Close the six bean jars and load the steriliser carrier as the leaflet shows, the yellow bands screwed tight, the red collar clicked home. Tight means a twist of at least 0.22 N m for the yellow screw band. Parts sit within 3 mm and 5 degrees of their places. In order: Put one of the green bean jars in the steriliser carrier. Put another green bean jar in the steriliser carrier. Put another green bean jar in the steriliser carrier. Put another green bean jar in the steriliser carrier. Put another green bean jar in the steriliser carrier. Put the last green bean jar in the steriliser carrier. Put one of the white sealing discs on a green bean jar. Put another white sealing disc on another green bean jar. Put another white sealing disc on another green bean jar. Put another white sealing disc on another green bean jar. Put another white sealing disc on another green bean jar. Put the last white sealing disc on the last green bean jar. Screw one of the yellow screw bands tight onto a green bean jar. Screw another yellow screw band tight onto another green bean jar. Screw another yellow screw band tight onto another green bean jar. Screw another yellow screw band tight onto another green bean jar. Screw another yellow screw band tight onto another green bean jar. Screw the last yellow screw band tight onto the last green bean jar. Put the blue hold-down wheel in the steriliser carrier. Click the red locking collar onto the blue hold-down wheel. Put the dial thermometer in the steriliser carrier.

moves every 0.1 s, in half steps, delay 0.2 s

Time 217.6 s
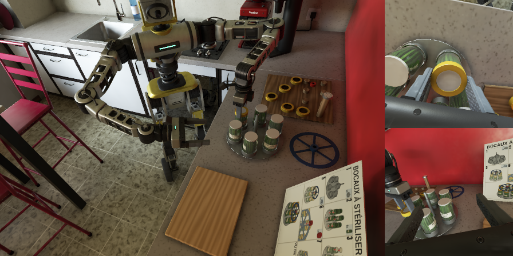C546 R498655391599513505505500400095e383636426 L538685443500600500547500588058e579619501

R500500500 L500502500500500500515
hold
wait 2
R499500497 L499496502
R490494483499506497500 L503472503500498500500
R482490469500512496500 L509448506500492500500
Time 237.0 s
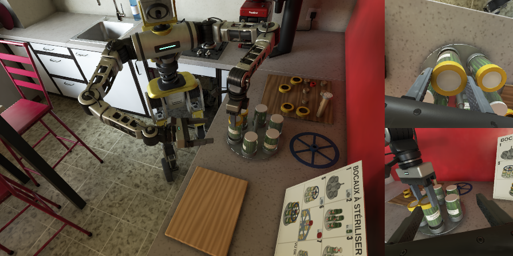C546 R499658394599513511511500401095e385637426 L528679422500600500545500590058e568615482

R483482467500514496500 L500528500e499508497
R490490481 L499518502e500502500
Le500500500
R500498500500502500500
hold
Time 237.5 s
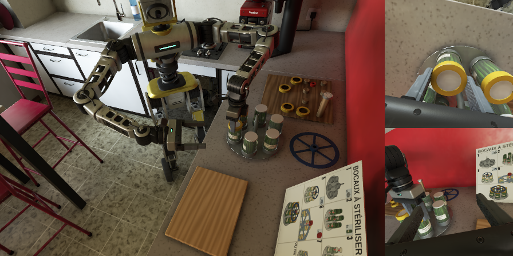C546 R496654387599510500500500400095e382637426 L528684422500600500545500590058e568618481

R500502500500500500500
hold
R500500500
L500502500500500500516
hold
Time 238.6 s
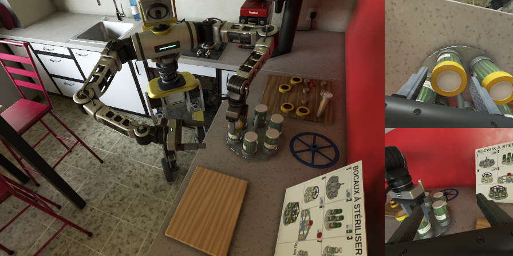C546 R496654387599510500500500400095e382637426 L528684422500600500544500590074e568617482

L544440546500460500500
L559450562500448500500
L567458570500442500500
L572476574502440501500e537496590
L573496575502436501500
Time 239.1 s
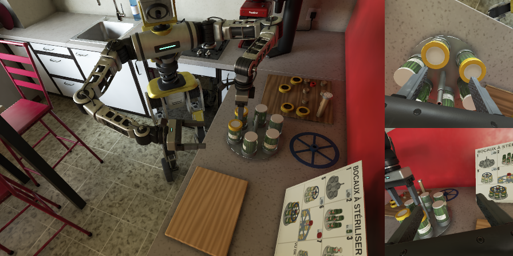C546 R496654387599510500500500400095e382637426 L538669433500600499514501599074e577613498

L572514574503436499500
L572528574501438498500
L570534571500440500500
L570536573502438501500
L570536573502438501500
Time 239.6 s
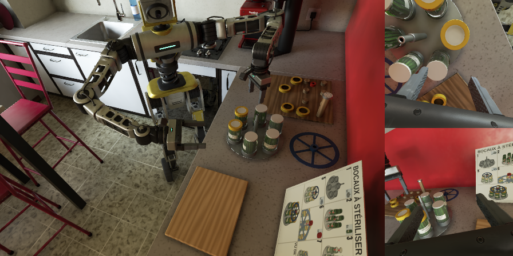C546 R496654387599510500500500400095e382637426 L557670453500600499458501591074e583618523

L570536571501440498500
L570536571501440498500
L570536571500440500500
L570534571500438500500
L570534573502438501500e476524566
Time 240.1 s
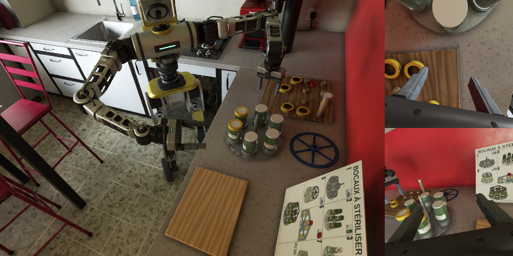C546 R496654387599510500500500400095e382637426 L576680472500600500415500553074e581626546

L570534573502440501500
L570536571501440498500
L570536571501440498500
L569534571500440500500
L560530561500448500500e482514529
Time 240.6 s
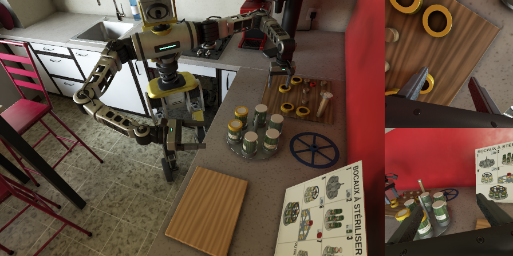C546 R496654387599510500500500400095e382637426 L595689491500600500400500499074e574630562

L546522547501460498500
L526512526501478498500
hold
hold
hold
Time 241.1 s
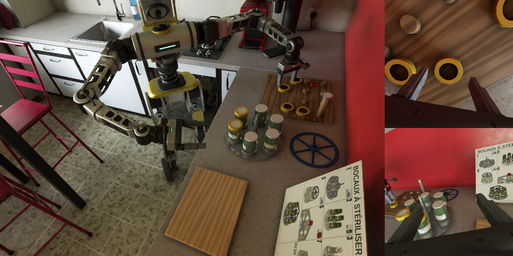C546 R496654387599510500500500400095e382637426 L607695504500600500407500464074e572632566

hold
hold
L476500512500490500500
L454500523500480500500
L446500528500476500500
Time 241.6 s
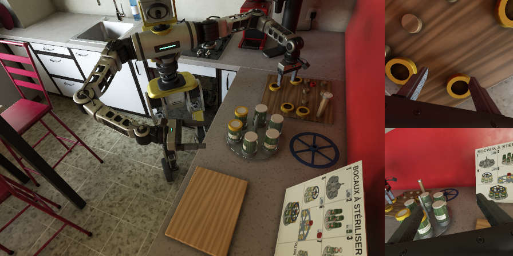C546 R496654387599510500500500400095e382637426 L605695504500600500408500462074e571632568

L452500524500478500500
L471500514500486500500
hold
hold
hold
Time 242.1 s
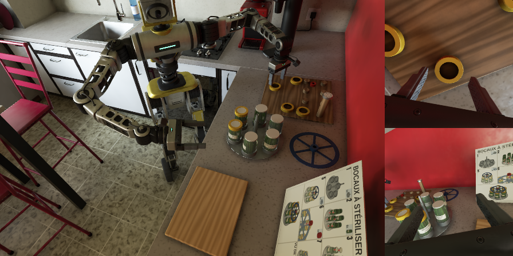C546 R496654387599510500500500400095e382637426 L595695509501600500414501448074e565633575

L500526500e501506498
L499550502499500502500e501510496
L502552501
L500538500
L500520500
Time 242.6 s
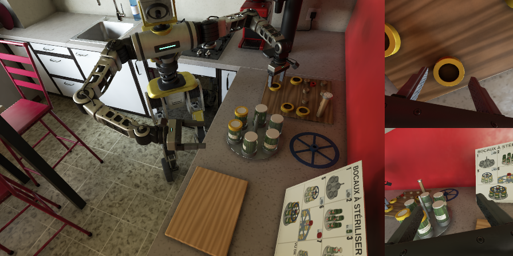C546 R496654387599510500500500400095e382637426 L595703509500600500414500448074e566634574

hold
hold
L500500500500500500471
hold
hold
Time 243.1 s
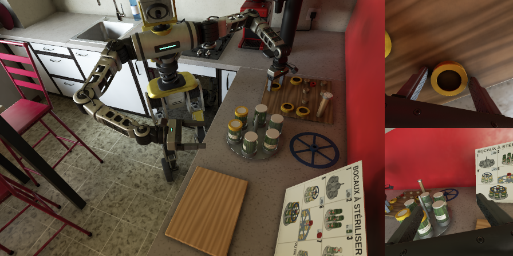C546 R496654387599510500500500400095e382637426 L595706509500600500414500449072e566634573

hold
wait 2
L497474492500494500500
L490450481500484500500
L477444456500462500500
L465452432500442500500e529498460
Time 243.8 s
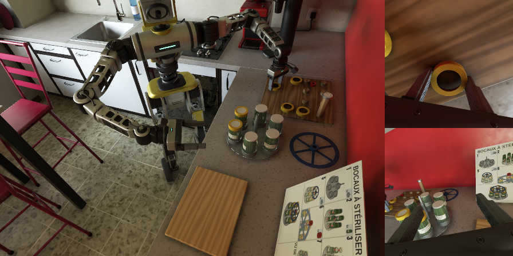C546 R496654387599510500500500400095e382637426 L595702508500600500416500446057e567634573

L459458419500430500500e537496446
L458460416500428500500e539488440
L456462417500426500500
L457462418500426500500
L458462416499426502500
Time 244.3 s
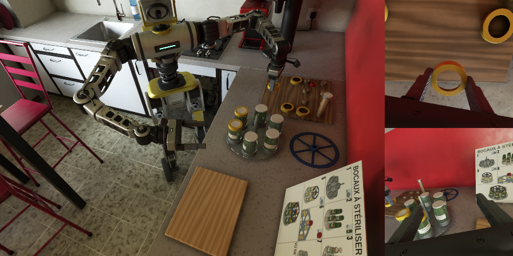C546 R496654387599510500500500400095e382637426 L585690490500600500457500410057e576631559

L458460416499426502500
L456460416500426500500
L456462417500426500500
L457470418500426500500
L459478419498428499500e502462415
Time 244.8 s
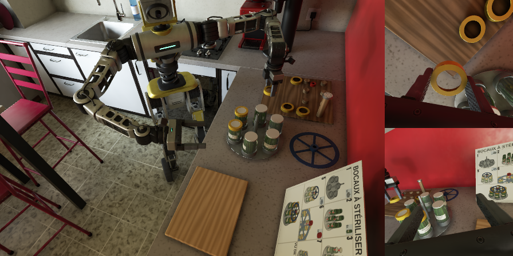C546 R496654387599510500500500400095e382637426 L573679465500600501530501405057e583623536

L464486429498438499500
L472492446498452499500
L484500470499472502500
L496500490
hold
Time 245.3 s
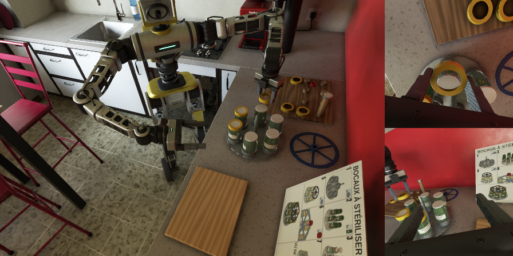C546 R496654387599510500500500400095e382637426 L565675449500600501571500430057e583616519

hold
L488512487
L477524476
L479530477
L487528484
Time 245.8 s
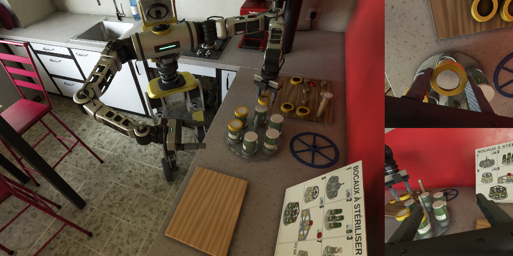C546 R496654387599510500500500400095e382637426 L563677447499600500572500430057e582616515

L493528495
L498524499498500499500
L500516500
hold
hold
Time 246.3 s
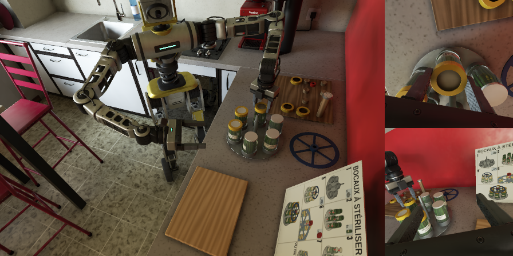C546 R495654387599510500500500400095e382637426 L561683444500600499572499430058e582617513

L499510502502544501500
L499512502502590501500
L499512502500610500500e500500500
L501512503500610500500
L501512503502612501500
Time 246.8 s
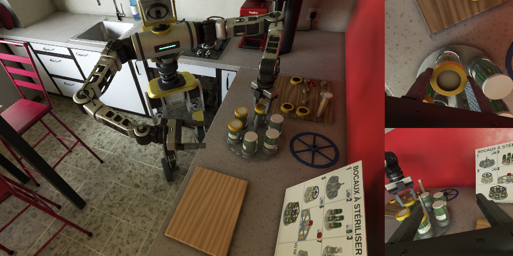C546 R495654387599510500500500400095e382637426 L560683444500600499538499408058e582617513

L502512501502612501500
L501512503500612500500
L501512503500612500500e499500497
L502512501501612498500e499496497
L502512501500610500500
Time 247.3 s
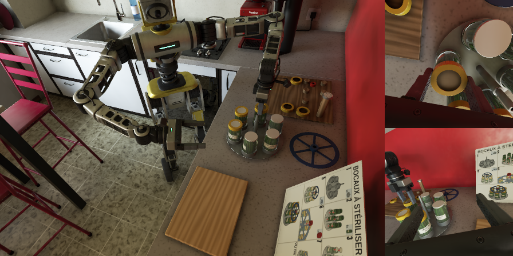C546 R495654387599510500500500400095e382637426 L560683444500600500434500425058e582618513

L502512501500610500500
L501512503500612500500
L501512503500612500500e500500500
L501512503500612500500
L500512500500612500500
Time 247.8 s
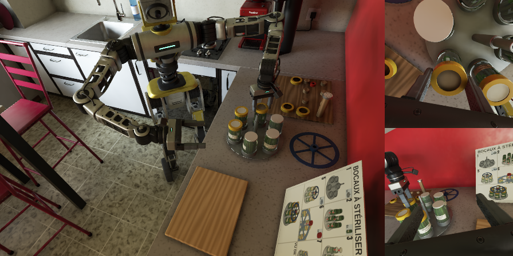C546 R495654387599510500500500400095e382637426 L560683444500600500400500505057e582618512

L502512501500612500500
L501512503500612500500
L501512503500612500500e500500500
L501512503500612500500e500500500
L501512503500610500500e500502500
